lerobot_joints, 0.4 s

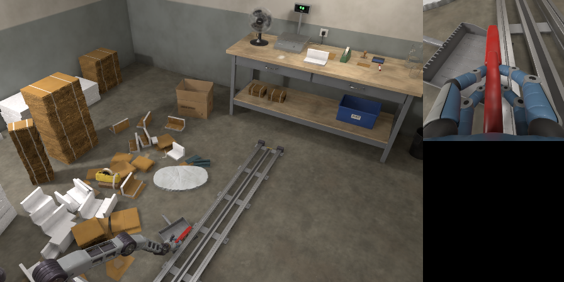R joints 104 106 43 -33 -21 113, 136 -797 88, 1 -76 -65, -100 1 -3, 15, tips 18 -16 146, 18 15 146, -18 4 145, -18 -5 146. Torso joints 26. Base. Camera -800 328 2169, 39 -69 -61, -87 -49 0
{"j1.pos": 103.8, "j2.pos": 105.8, "j3.pos": 43.4, "j4.pos": -32.6, "j5.pos": -20.9, "j6.pos": 113.2, "grip.pos": 12, "thumb_x.pos": 17.5, "thumb_y.pos": -15.9, "thumb_z.pos": 145.7, "index_x.pos": 18.4, "index_y.pos": 15.1, "index_z.pos": 145.7, "middle_x.pos": -18.4, "middle_y.pos": 3.8, "middle_z.pos": 145.4, "ring_x.pos": -18.4, "ring_y.pos": -5.3, "ring_z.pos": 145.6, "t1.pos": 26.4, "forward.pos": 0.0, "left.pos": 0.0, "turn_left.pos": 0.0}

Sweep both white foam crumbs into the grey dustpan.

{"j1.pos": 100.4, "j2.pos": 96.2, "j3.pos": 60.7, "j4.pos": -19.6, "j5.pos": -25.5, "j6.pos": 102.3, "grip.pos": 0, "thumb_x.pos": 18.0, "thumb_y.pos": 13.9, "thumb_z.pos": 129.7, "index_x.pos": 22.4, "index_y.pos": -26.9, "index_z.pos": 118.7, "middle_x.pos": -18.4, "middle_y.pos": -33.4, "middle_z.pos": 115.3, "ring_x.pos": -18.4, "ring_y.pos": 32.3, "ring_z.pos": 116.3, "t1.pos": 26.5, "forward.pos": 0.0, "left.pos": -0.1, "turn_left.pos": 0.0}
